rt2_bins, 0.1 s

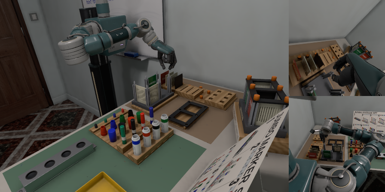R 503 7 170, 2 2 -100, 86 50 3, 15, tips 15 32 125, 24 61 125, 7 62 125, -10 40 66, -22 39 59. Base. Camera 1071 -715 490, -64 62 -46, 72 69 -8

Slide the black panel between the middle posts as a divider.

0 129 137 128 128 128 113 216 128 128 128 128 128 128 128 128 128 128 128 128 128 128 128 128 128 128
